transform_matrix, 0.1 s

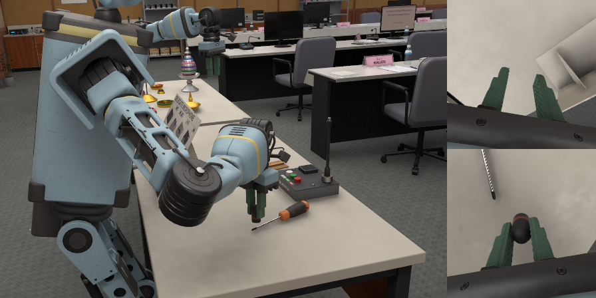R 350 -289 89, -1 1 -100, 44 -90 -1, 22. L 422 402 331, 1 0 -100, -76 -65 -1, 34. Base. Camera 28 -1245 608, 23 92 -33, 96 -26 -4
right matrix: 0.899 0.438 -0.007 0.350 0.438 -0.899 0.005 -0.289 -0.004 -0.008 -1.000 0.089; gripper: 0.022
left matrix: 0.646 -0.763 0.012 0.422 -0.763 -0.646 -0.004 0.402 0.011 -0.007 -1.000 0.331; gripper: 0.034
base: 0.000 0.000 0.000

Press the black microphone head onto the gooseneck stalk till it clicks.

right matrix: 0.915 0.403 -0.007 0.398 0.403 -0.915 0.004 -0.299 -0.005 -0.007 -1.000 0.130; gripper: 0.000
left matrix: 0.646 -0.763 0.012 0.422 -0.763 -0.646 -0.004 0.402 0.011 -0.006 -1.000 0.331
